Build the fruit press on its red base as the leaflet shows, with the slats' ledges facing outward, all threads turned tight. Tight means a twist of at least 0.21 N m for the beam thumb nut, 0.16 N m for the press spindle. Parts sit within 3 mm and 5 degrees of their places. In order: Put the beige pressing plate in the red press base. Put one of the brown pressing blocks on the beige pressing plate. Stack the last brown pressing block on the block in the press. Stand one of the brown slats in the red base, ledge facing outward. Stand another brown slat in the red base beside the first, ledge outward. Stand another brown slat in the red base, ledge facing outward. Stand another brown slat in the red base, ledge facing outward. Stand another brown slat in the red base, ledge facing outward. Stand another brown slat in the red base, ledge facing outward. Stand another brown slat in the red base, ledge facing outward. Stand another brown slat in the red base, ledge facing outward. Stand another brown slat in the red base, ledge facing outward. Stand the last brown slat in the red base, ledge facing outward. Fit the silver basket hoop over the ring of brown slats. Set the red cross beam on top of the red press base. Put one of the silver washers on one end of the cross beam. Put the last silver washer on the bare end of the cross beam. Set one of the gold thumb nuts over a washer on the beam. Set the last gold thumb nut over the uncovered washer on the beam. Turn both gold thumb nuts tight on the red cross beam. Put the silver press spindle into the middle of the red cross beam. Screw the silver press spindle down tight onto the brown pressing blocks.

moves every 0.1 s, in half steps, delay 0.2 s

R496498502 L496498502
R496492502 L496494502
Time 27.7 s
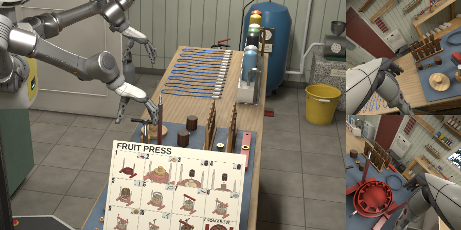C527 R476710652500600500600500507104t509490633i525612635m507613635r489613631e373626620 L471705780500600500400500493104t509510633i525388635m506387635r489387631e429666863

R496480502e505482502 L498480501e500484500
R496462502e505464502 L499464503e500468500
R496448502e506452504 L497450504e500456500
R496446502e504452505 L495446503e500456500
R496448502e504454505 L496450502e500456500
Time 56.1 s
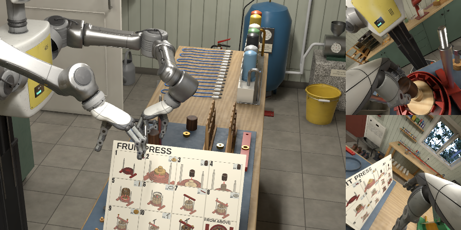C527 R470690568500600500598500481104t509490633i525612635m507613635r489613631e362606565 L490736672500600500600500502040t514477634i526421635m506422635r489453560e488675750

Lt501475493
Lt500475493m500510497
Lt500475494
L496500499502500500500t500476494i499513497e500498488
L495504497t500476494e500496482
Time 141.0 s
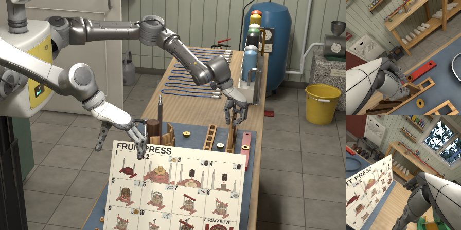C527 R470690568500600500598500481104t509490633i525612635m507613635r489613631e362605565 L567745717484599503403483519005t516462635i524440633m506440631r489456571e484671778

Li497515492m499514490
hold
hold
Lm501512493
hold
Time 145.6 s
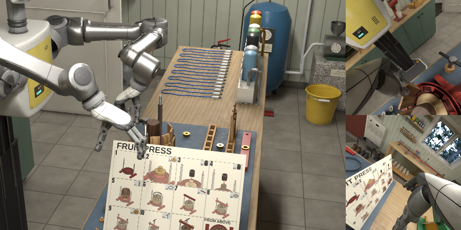C527 R470690568500600500598500481104t509490633i525612635m507613635r489613631e362605565 L471724675522598496593478471003t516462636i522442632m502444629r489456571e488664752

L498504502
L498508502
L498510502
L496510503
L496510503
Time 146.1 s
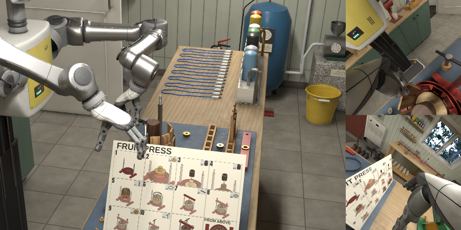C527 R470690568500600500598500481104t509490633i525612635m507613635r489613631e362605565 L472726675522597496592478467003t516462636i522442632m502444629r489456571e488665751

L499510504
L501510504
L498510502
L498510502
L498508502
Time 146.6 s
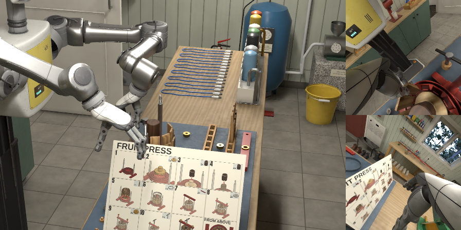C527 R470690568500600500598500481104t509490633i525612635m507613635r489613631e362605565 L472729676522597496592478467003t516462636i522442632m502444629r489456571e488668751

L498508502
L498510502
L499510504
L499506504
hold
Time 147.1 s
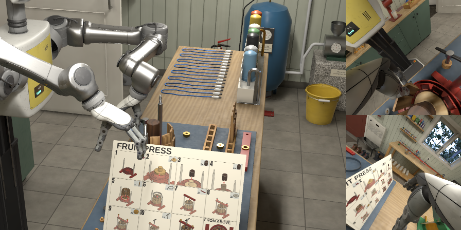C527 R470690568500600500598500481104t509490633i525612635m507613635r489613631e362605565 L472732675522597496592478467003t516462636i522442632m502444629r489456571e488670751

hold
Lt499505499i499492500m498488504
Lt498513498m499487504
Lt499510497i498492499m499487504
Lt498515498i499490501m500488503
Lt499503500i502495503m502497502
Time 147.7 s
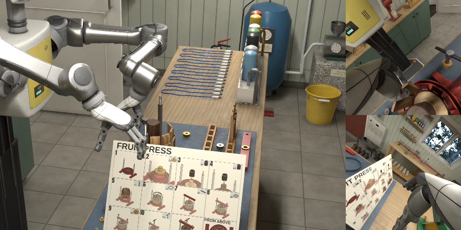C527 R470690568500600500598500481104t509490633i525612635m507613635r489613631e362605565 L472732676522597496592478467021t515471634i521435632m501432632r489456571e488670751

Lt500498501i503501502m504501502
Lt501494501i503504501m504504501
Li502502501
Lt500497500
Lm501501500
